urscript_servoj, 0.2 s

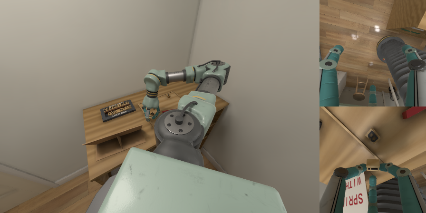R joints 87 113 -97 128 -110 88 15, 222 -472 924, 9 20 -98, -89 46 2, 30, tips 0 -24 147, 21 13 147, -17 10 145. L joints 104 39 -83 114 -117 124 -55, 423 160 1088, 0 0 -100, 0 -100 0, 142, tips 0 82 147, 71 -41 147, -71 -41 147. Torso joints 372. Base. Head -74 43. Camera 46 -82 1412, 20 -70 -68, -96 -27 0
servoj([1.5152, 1.9667, -1.6897, 2.2383, -1.9279, 1.5286, 0.2674]) # right
rq_move(202) # right
set_thumb([0.000, -0.024, 0.147]) # right
set_index([0.021, 0.013, 0.147]) # right
set_middle([-0.017, 0.010, 0.145]) # right
servoj([1.8111, 0.6755, -1.4506, 1.9956, -2.0363, 2.1572, -0.9658]) # left
rq_move(0) # left
set_thumb([0.000, 0.082, 0.147]) # left
set_index([0.071, -0.041, 0.147]) # left
set_middle([-0.071, -0.041, 0.147]) # left
set_torso([0.372])
set_base([0.000, 0.000, 0.0000])
set_head([-1.2924, 0.7514])

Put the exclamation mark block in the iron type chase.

servoj([1.4555, 1.6697, -1.5804, 2.1312, -2.0710, 1.7002, -0.1742]) # right
rq_move(229) # right
set_thumb([0.000, -0.021, 0.146]) # right
set_index([0.019, 0.008, 0.145]) # right
servoj([1.8108, 0.6775, -1.4493, 1.9987, -2.0357, 2.1571, -0.9643]) # left
set_base([0.000, 0.000, 0.0001])
